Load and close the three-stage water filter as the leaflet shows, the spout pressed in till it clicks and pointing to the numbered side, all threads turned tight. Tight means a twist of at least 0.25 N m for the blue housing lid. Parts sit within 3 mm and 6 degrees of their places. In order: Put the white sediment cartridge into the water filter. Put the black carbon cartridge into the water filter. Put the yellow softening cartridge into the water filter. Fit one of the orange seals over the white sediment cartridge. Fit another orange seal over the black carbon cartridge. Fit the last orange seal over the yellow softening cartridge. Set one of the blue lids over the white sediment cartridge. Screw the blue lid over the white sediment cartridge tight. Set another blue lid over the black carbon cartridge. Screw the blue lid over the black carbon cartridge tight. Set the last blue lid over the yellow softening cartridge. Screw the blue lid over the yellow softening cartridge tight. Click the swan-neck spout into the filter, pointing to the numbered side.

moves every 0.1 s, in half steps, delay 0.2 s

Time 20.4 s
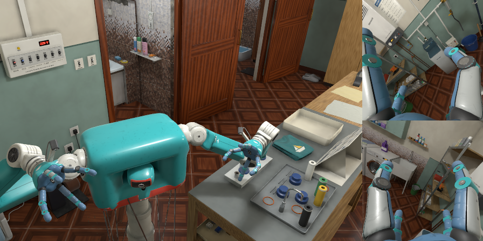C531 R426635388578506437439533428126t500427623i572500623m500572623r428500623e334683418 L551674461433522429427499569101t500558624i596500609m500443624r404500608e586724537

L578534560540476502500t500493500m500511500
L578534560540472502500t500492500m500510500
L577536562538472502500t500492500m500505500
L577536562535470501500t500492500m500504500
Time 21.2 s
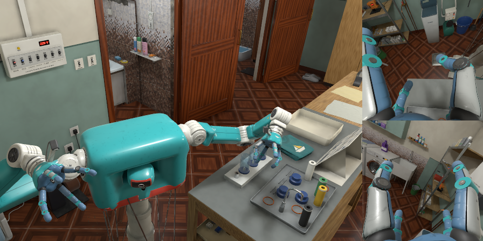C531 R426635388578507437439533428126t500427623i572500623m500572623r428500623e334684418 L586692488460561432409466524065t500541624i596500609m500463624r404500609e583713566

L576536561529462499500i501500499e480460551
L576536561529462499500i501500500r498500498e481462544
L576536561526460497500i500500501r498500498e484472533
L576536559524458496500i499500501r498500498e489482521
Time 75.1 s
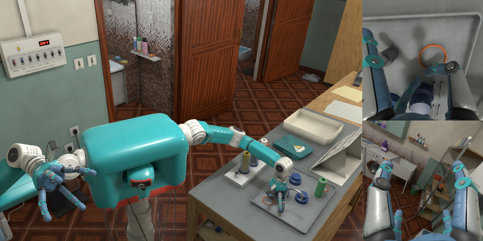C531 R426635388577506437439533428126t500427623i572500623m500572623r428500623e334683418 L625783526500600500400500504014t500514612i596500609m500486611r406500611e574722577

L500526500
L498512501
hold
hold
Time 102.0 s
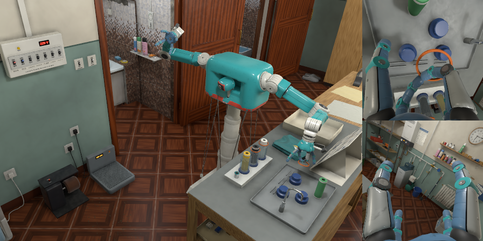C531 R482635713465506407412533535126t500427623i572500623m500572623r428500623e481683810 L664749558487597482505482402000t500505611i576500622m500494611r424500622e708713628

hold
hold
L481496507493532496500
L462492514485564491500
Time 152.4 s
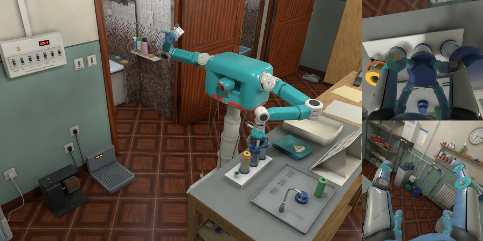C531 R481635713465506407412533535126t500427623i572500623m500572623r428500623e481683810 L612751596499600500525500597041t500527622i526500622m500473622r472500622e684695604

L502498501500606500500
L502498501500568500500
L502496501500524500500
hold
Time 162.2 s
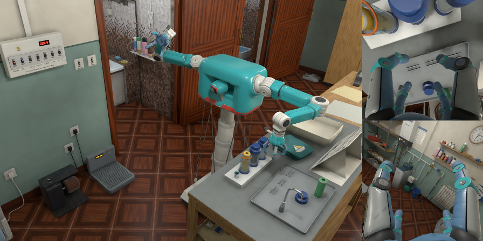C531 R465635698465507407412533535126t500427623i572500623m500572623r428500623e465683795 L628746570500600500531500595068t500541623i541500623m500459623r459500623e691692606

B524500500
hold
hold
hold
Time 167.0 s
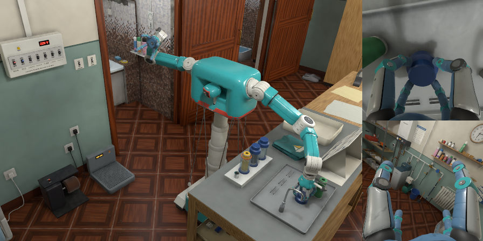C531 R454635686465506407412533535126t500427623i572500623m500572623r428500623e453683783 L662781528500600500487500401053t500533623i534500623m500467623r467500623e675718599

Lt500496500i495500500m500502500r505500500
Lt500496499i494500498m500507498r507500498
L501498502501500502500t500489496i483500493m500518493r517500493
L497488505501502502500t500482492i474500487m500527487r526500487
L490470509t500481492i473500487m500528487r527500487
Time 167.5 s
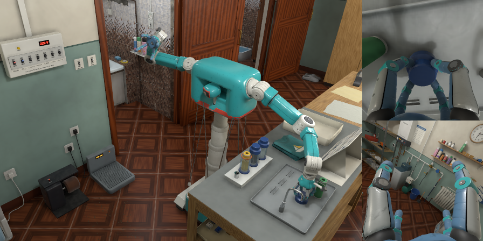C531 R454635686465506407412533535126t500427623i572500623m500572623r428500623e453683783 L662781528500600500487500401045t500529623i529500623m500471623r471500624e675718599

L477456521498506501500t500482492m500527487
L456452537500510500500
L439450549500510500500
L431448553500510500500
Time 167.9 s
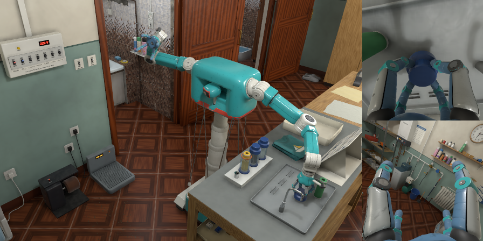C531 R454635686465506407412533535126t500427623i572500623m500572623r428500623e453683783 L661777529499600500486500401042t500528623i528500622m500472622r473500623e678716600

L430446556500512500500e514492513
L430446558502514499500
L430446558502514499500
L428446556501512502500
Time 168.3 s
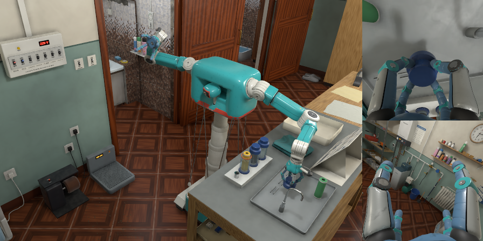C531 R454635686465506407412533535126t500427623i572500623m500572623r428500623e453683783 L645765541500600499477499403042t500528622i528500622m500472622r473500623e683712604

L428446556501512502500e500464485
L430446556500512500500e494458477
L430446556502512499500e486462471
L428446556502512501500e483448467
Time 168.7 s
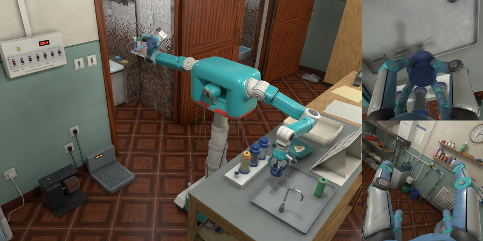C531 R454635686465506407412533535126t500427623i572500623m500572623r428500623e453683783 L629753554500600499467499406042t500528622i528500622m500472622r473500623e683707602

L430446556501512502500e481438466
L428446556501514502500e467448461
L426450557502514501500e455450456
L427454554500512500500e453442456
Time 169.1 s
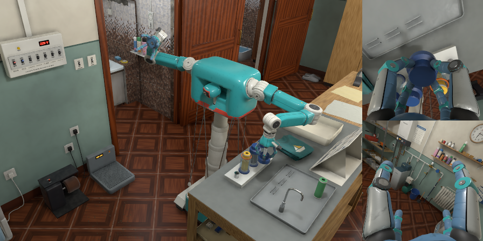C531 R454635686465506407412533535126t500427623i572500623m500572623r428500623e453683783 L615743565500600499460499409042t500528622i528500622m500472622r473500623e679696596

L442480546500510500500e460466465
L461514531501508502500
L479530516
L493518506
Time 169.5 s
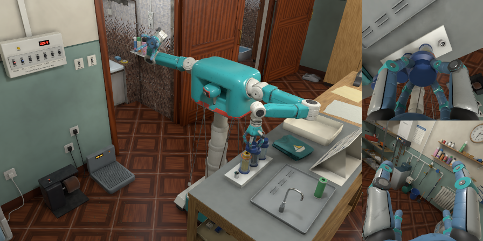C531 R453635686465506407412533535126t500427623i572500623m500572623r428500623e453683783 L598734578501600499450499413042t500528622i528500622m500472622r473500623e670686587

hold
hold
hold
L500514500
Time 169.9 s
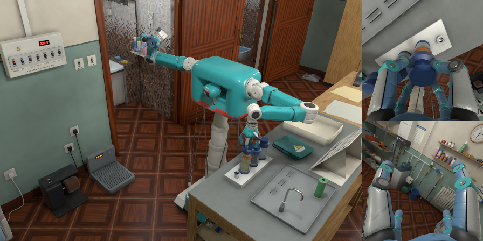C531 R454635686465506407412533535126t500427623i572500623m500572623r428500623e453683784 L596738580500600500449500414042t500528622i528500622m500472622r473500623e668689585

L498530501
L498532501
L500528500
L500522500
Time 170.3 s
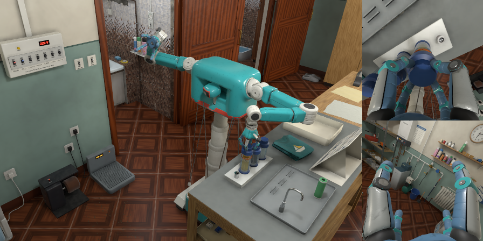C531 R454635686465506407412533535126t500427623i572500623m500572623r428500623e453683783 L595742580500600500449500414042t500528622i528500622m500472622r473500623e668691585

L501514502500494500500
L501508502500462500500
L502506501500428500500
L502504501500412500500
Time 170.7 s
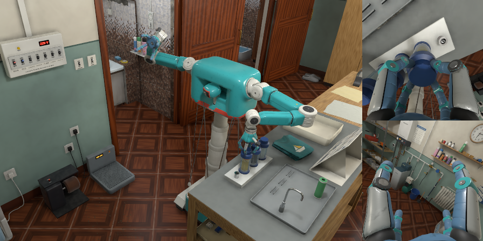C531 R454635686465506407412533535126t500427623i572500623m500572623r428500623e453683783 L595747580500600500450500413042t500528622i528500622m500472622r473500623e668694585

L501502502500408500500
L498500501500408500500
L498500499500408500500
L499500498500408500500
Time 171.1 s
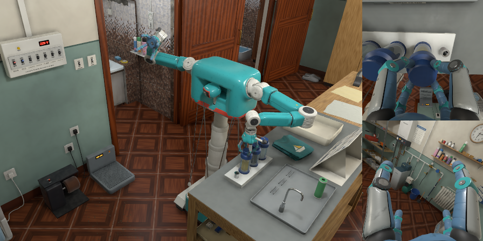C531 R454635686465506407412533535126t500427623i572500623m500572623r428500623e453683783 L595749580500600500500500400042t500528622i528500622m500472622r473500623e668696585

L500502500500408500500
L502502499502408499500
L502502501502414499500
L501502502500446500500
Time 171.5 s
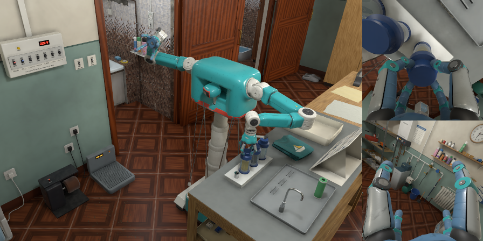C531 R454635686465506407412533535126t500427623i572500623m500572623r428500623e453683783 L595750580500600499571500429042t500528622i528500622m500472622r473500623e667698585

L499504502
L498508501500496500500
L498510501500504500500
L500512500502544499500
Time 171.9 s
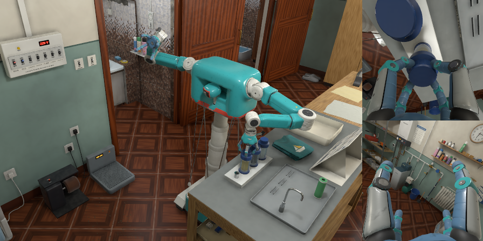C531 R454635686465506407412533535126t500427623i572500623m500572623r428500623e453683783 L595750580500600500593500462042t500528622i528500622m500472622r473500623e668700586

L500510500502586499500i474500488m500526488
L500510500500608500500
L501510502501614502500
L500510500502616499500e502502499
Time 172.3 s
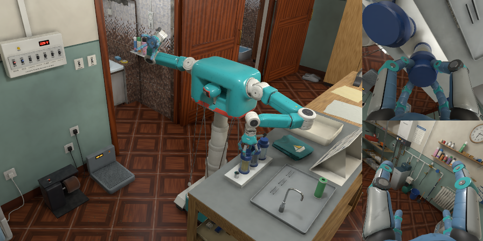C531 R454635687465506407412533535126t500427623i572500623m500572623r428500623e453683784 L595750580500600500581500442042t500528622i528500622m500473622r473500622e667699585

L500510500502618499500
L500510500500618500500
L500510500501616502500
L500510500500616500500
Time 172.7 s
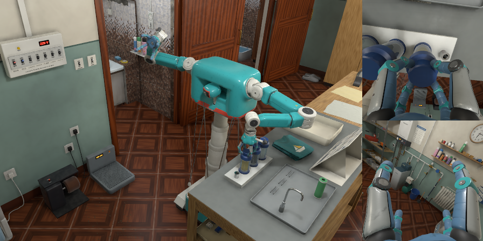C531 R454635687465506407412533535126t500427623i572500623m500572623r428500623e453683783 L595750580500600500511500401042t500528622i528500622m500473622r473500622e667697585

L500510500500618500500
L500510500502618499500
L500510500502618499500
L500510500501618502500
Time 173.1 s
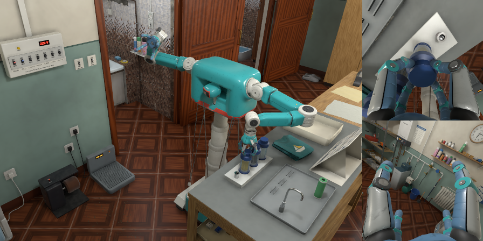C531 R454635687465506407412533535126t500427623i572500623m500572623r428500623e453683783 L595751580500600499431499427042t500527622i528500622m500472622r473500622e667694585

L500510500501616502500
L498510501500616500500
L498510501502618499500
L498510501502618501500
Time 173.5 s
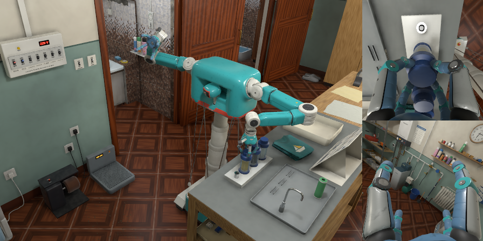C531 R454635687465506407412533535126t500427623i572500623m500572623r428500623e453683783 L595751580500600499401500516042t500527622i528500622m500472622r473500622e667691585

L498510501501618502500
L498510501500618500500
L498510501502616499500
L498508501502616501500
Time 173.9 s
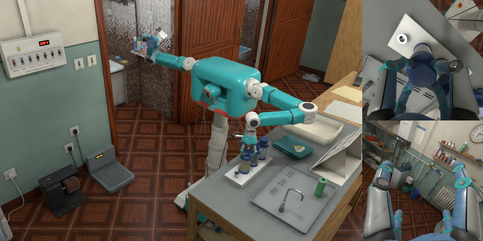C531 R454635687465506407412533535126t500427623i572500623m500572623r428500623e453683783 L595751580500600499448500586042t500527622i528500622m500472622r473500622e667689584

L498508501501618502500
L498510501500618500500
L498508501500618500500
L498508501502618501500
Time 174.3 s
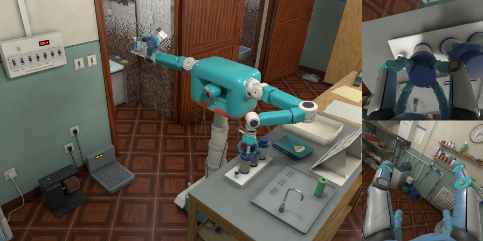C531 R454635687465506407412533535126t500427623i572500623m500572623r428500623e453683783 L595751580500600499531501595042t500528622i528500622m500473622r472500622e667687584

L498508501502610501500
L499508502500568500500
L499508502500526500500
hold
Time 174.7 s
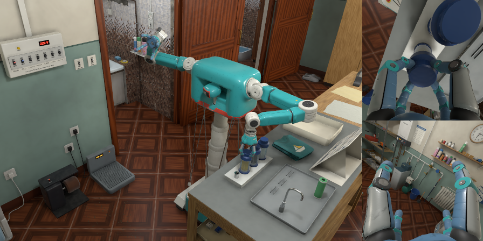C531 R454635687465506407412533535126t500427623i572500623m500572623r428500623e453683783 L595751580500600500588500548042t500528622i528500622m500473622r473500622e667686584

hold
Lt500486495i481500493m500520493r521500492
Lt500495498i493500498m500507498r507500498
Lt500501500i501500500m500499500r499500500
Lt500502500i502500500m500498500r498500500
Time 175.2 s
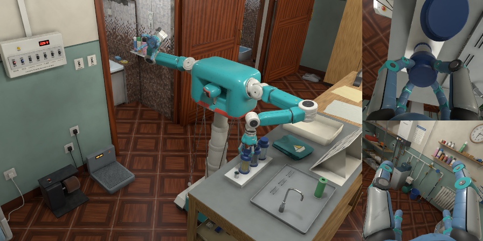C531 R454635687465506407412533535126t500427623i572500623m500572623r428500623e453683783 L595751580500600499596500529042t500528622i528500622m500473622r472500622e667686584

Lt500502500i502500500m500498500r498500500
hold
L500500500500492500500
L502500499500452500500
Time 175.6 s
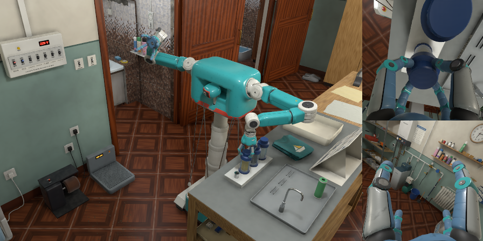C531 R454635686465506407412533535126t500427623i572500623m500572623r428500623e453683783 L595752580500600500596500529047t500531622i530500622m500471622r470500623e667687584

L502498501500410500500e502510501
L502498501502390499500
L501498502502386499500t500499500
L501498502500386500500
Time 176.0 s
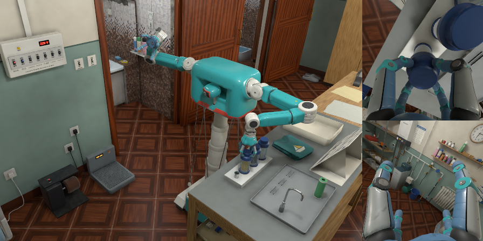C531 R454635686465506407412533535126t500427623i572500623m500572623r428500623e453683783 L595752580500600500573501568049t500532622i531500622m500470622r469500622e667688584

L500498500500386500500
L502496499500384500500r501500500
L502496501500386500500
L501498502500386500500
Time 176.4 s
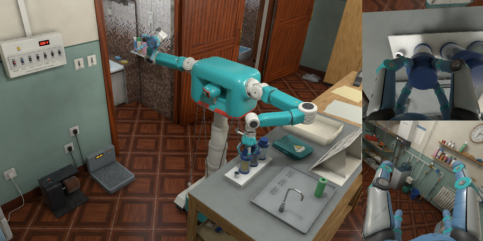C531 R454635686465506407412533535126t500427623i572500623m500572623r428500623e453683783 L595752580500600500507500600048t500531622i531500622m500470622r469500623e667689584

L500498500500386500500i501500500m500499500r499500500
L500496500500386500500
L501496502500386500500
L501498502502384499500t500501500m500499500r499500500
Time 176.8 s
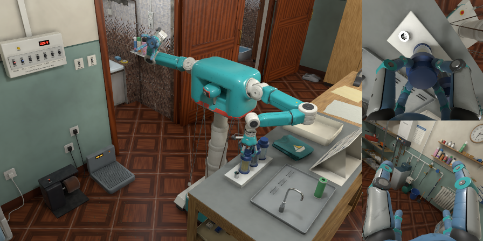C531 R454635686465506407412533535126t500427623i572500623m500572623r428500623e453683783 L595752580499600500422500562048t500531622i531500622m500469622r469500623e667690584

L500498500501386498500e502514499
L502496499499386498500t500502501i501500501
L500496500500386500500
L501496502500386500500m500499501
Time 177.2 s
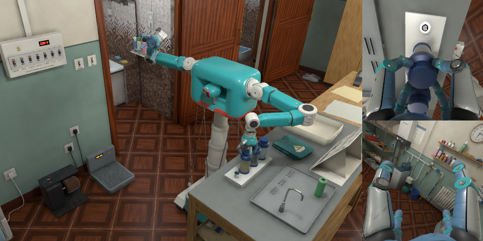C531 R454635686465506407412533535126t500427623i572500623m500572623r428500623e453683783 L595752580500600500402500481050t500532622i532500622m500468622r468500623e667692585

L502498501499384498500i501500500r499500500e502514501
L502498499499386498500
L500496500500386500500
L501496502500384500500
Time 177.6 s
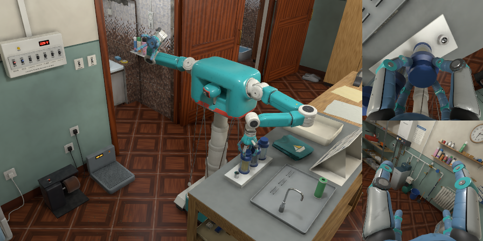C531 R454635686465506407412533535126t500427623i572500623m500572623r428500623e453683783 L595752580500600500451500413053t500533623i533500623m500467623r467500623e668694585

L501498502500386500500
L500498500500386500500
L500496500502386499500
L501496502502386499500e499520502
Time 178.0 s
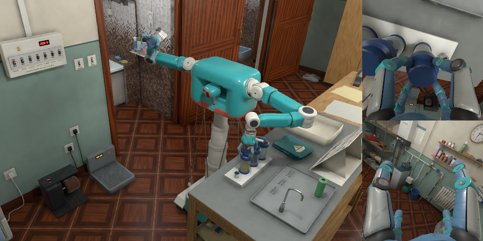C531 R454635686465506407412533535126t500427623i572500623m500572623r428500623e453683783 L595751580499600500524500403053t500533623i533500623m500467623r467500623e668696585

L502498501499392498500
L502498501499432498500
hold
hold
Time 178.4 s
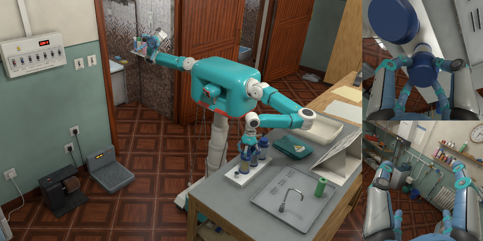C531 R454635686465506407412533535126t500427623i572500623m500572623r428500623e453683783 L595751580500600500591500459053t500533623i533500623m500467623r467500623e668699586

L500498500
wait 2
Lt500495500i495500500m500506500r504500500
hold
Lt500495500m500506500r504500500
Lt500500499i495500500m500501499r504500500
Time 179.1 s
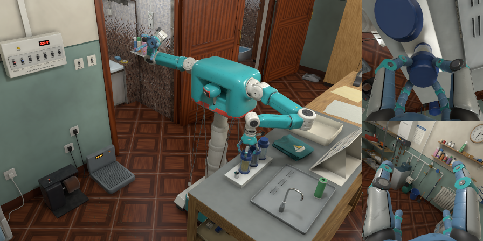C531 R454635686465506407412533535126t500427623i572500623m500572623r428500623e453683783 L595751580500600500593500463050t500532623i532500623m500468623r468500623e668700586

Lt500496499i495500499m500506498r504500499
Lt500488496i485500495m500517494r515500495
Lt500480492i476500489m500526488r525500489
Lt500479491i473500487m500529486r527500488
L500496500500526500500
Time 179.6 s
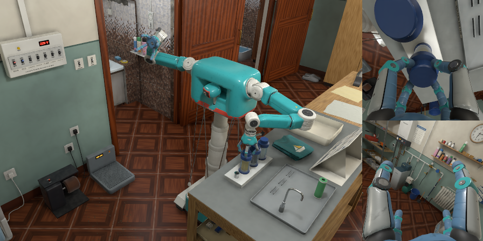C531 R454635686465506407412533535126t500427623i572500623m500572623r428500623e453683783 L595751580500600500593500463043t500529623i528500623m500472623r471500623e668700586

L500496500501570502500
L500496500501602502500
L500496500500614500500
L500496500498614501500
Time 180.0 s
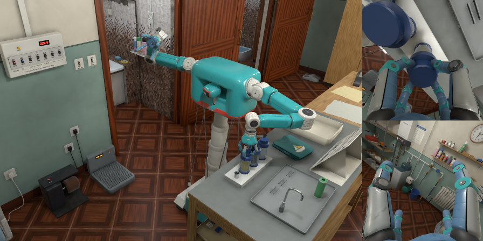C531 R454635686465506407412533535126t500427623i572500623m500572623r428500623e453683783 L595751580500600500575500433042t500528623i527500623m500473623r472500622e668699586

L500496500501614502500
L500498500501616502500
L500496500501616502500
L500496500498614501500
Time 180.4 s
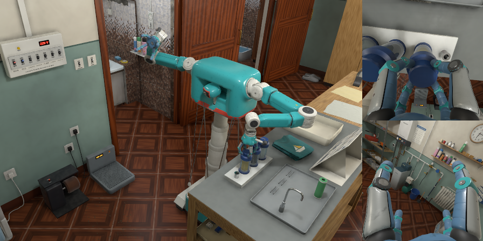C531 R454635686465506407412533535126t500427623i572500623m500572623r428500623e453683783 L595751580500600500498500400042t500528623i527500623m500473623r472500622e668696585

L498498501498614501500
L499496502501614502500
L499496502501614502500
L499498502500616500500
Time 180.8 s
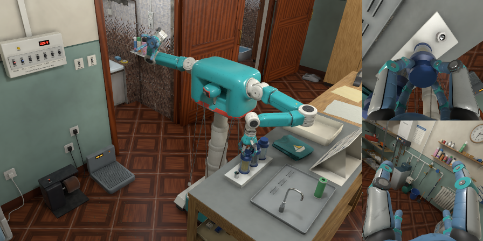C531 R454635686465506407412533535126t500427623i572500623m500572623r428500623e453683783 L595751580500600499423500436042t500528623i527500623m500473623r472500622e668693585

L499496502500616500500
L499496502501614502500
L499498502501614502500
L499496502500614500500
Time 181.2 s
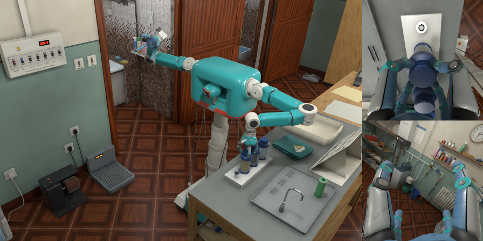C531 R454635686465506407412533535126t500427623i572500623m500572623r428500623e453683783 L595752580500600500401500517042t500528623i527500623m500473623r472500622e667691585

L499496502500614500500e502500499
L501498502501614502500
L501498502500616500500
L501498502500614500500
